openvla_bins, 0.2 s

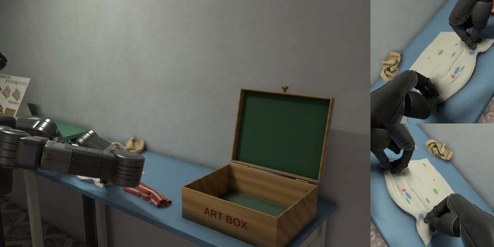R -327 228 1551, 1 97 24, 32 -23 92, 0, tips 17 61 119, 26 52 126, 5 42 123, -10 40 66, -21 39 59. L -464 203 1662, 1 97 25, -87 13 -48, 0, tips 17 -49 120, 25 -58 124, 5 -53 122, -10 -43 56, -22 -41 51. Base. Camera 615, -1 -97 -25

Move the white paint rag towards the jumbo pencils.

128 128 128 128 128 128 0 129 141 122 126 123 125 127 122 124 128 128 126 128 128 126 128 128 128 128 128 128 0 128 128 128 128 128 128 128 128 128 128 128 128 128 128 128 128 128 128
